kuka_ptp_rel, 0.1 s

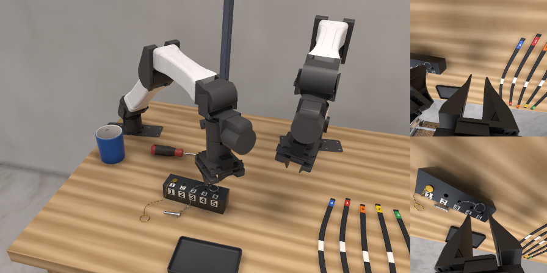R joints 44 45 50 79 91 14, 373 8 83, 9 6 -99, -50 87 1, 36. L joints 14 16 81 78 84 -4, 367 207 142, 5 -13 -99, 31 94 -10, 29. Camera 1084 75 700, -82 -10 -56, -13 99 1

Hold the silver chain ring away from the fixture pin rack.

R: PTP_REL {A1 0.00, A2 0.01, A3 0.09, A4 -0.19, A5 0.00, A6 0.00}
